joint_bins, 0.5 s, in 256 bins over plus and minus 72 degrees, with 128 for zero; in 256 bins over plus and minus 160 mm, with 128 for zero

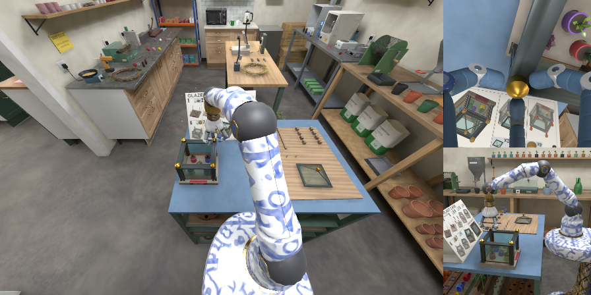R joints -22 35 -2 79 2 66 -58, 557 188 1045, -1 1 -100, 22 98 1, 30, tips 0 -24 132, 20 12 132, -20 11 132. Torso joints 582. Base. Head 0 49. Camera 18 151 1604, 66 0 -75, 0 -100 0

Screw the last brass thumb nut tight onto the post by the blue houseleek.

143 129 151 128 114 128 25 55 128 128 128 128 128 128 128 128 128 128 128 128 128 128 128
